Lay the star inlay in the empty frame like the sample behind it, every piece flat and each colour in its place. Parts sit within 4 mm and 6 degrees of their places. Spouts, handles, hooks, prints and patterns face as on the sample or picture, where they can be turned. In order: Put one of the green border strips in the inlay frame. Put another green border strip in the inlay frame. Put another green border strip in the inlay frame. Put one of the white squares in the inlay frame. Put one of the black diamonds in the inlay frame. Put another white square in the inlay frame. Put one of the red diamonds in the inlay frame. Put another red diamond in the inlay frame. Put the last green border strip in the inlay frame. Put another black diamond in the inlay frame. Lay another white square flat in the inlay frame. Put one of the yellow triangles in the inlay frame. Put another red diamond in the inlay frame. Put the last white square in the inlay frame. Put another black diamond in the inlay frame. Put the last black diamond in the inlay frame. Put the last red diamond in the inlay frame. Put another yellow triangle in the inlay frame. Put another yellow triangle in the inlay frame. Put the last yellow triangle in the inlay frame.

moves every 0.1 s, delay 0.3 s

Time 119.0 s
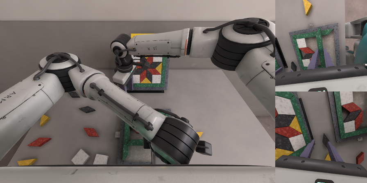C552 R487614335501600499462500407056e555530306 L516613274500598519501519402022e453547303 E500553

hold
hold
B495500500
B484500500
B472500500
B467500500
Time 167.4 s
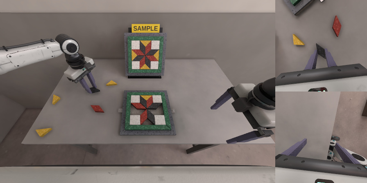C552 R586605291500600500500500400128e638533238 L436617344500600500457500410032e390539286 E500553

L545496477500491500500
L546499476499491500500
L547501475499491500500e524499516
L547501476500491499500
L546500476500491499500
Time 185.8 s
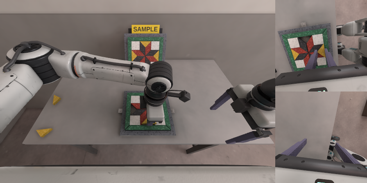C552 R585606291500600500500500400128e638533238 L514613298500600500501500400032e439542305 E500553

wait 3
L498501500
L496503501
L496505501
L499505500
L500506499
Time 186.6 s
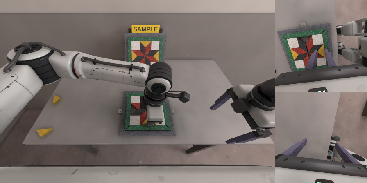C552 R585606291500600500500500400128e638533238 L513614298500600500501500400032e439542305 E500553

L500506500
L500506500
L500505500
hold
hold
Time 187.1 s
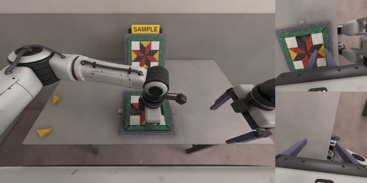C552 R585606291500600500500500400128e638533238 L512617298500600500501500400032e438544305 E500553

hold
L500500500500500500510
L500500500500500500508
hold
hold
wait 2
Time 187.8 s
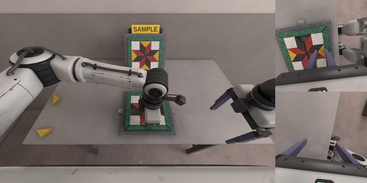C552 R585606291500600500500500400128e638533238 L512618298500600500501500400040e438544305 E500553

L500496500
L500490500
L494489499500500500515
L484493498
L471496497500499500500
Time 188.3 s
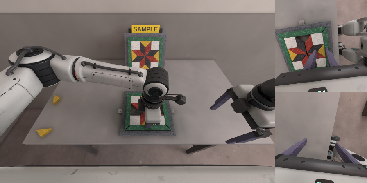C552 R585606291500600500500500400128e638533238 L512617298500600500501500400040e438544305 E500553

L458499496
L450500495500498500500
L446500495e447494485
L445500495499499500500
L445500494499498500500
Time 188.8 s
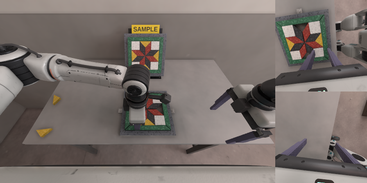C552 R585606291500600500500500400128e638533238 L494614296500600501503501400055e419542302 E500553

L444501494
L444501494500499501500
L445500494500498501500
L445500495
L444500495499498501500
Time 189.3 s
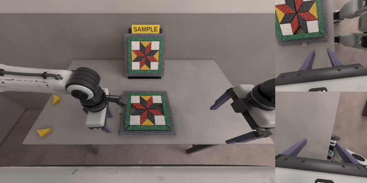C552 R585606291500600500500500400128e638533238 L467614293501600500505500400055e394540289 E500553

L444500495
L444500495500498501500
L444500495
L444500495500499501500
L444500494500498501500
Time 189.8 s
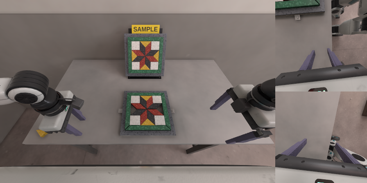C552 R585606291500600500500500400128e638533238 L436614290501600500508500400055e370538260 E500553

L446500494
L450500495500499501500
L458501496500499501500e500499471
L469503497e501501481
L481504499500499501500e500500490
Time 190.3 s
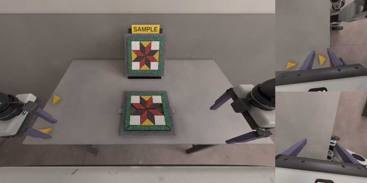C552 R585606291500600500500500400128e638533238 L405614287501600500511500401055e363535227 E500553

L492503500e499499497
L499502500e499500500
Le499500501
hold
L500500500
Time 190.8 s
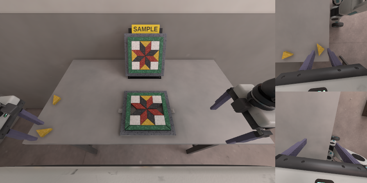C552 R585606291500600500500500400128e638533238 L393616285500600500513500401055e364534218 E500553

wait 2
L500505500
L500510500
L500512500
L500512500
L500509500
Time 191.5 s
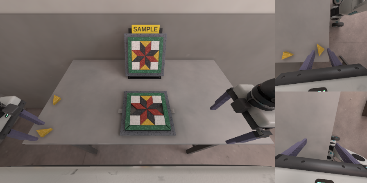C552 R585606291500600500500500400128e638533238 L394617285500600500513500401055e363534218 E500553

L500505500
L500502500
hold
hold
L500500500500500500460
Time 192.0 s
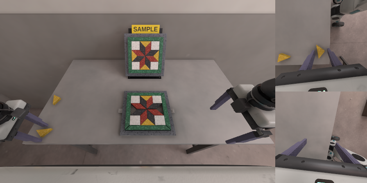C552 R585606291500600500500500400128e638533238 L394622285500600500513500401055e363534219 E500553

L500500500500500500460
L500500500500500500460
hold
L500500500500500500460
L500500500500500500490
L500496500500500500490
L500490500500500500490
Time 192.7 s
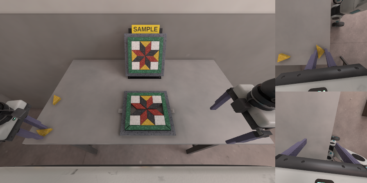C552 R585606291500600500500500400128e638533238 L394622285500600500513500401032e363534219 E500553

L505485501500502500500
L515482503500506500500
L528483506500510500500
L539487508499514500500
L547492509499517500500
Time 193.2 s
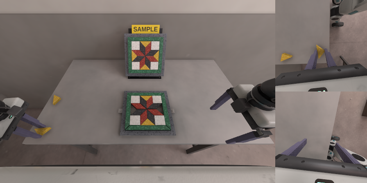C552 R585606291500600500500500400128e638533238 L395617286500600501510501401032e363534219 E500553

L551497510500518499500
L552500510500518499500e507502554
L552500511500519499500e513499557
L552499511500519499500
L553500510500519499500
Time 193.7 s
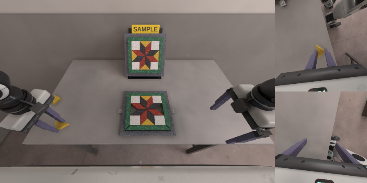C552 R585606291500600500500500400128e638533238 L419612290500600500481500402032e364536237 E500553

L553500510500518499500
L552500511501518499500
L552500510501519499500
L553500510500519499500
L553500511500519500500e546500540
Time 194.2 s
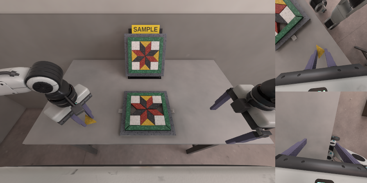C552 R585606291500600500500500400128e638533238 L448613296500600500447499415032e376537270 E500553

L552500511500519500500e549498535
L552499510501519499500e547499528
L553499510501519499500e547502523
L553499511500518499500e549502519
L552501510500518499500e550501515
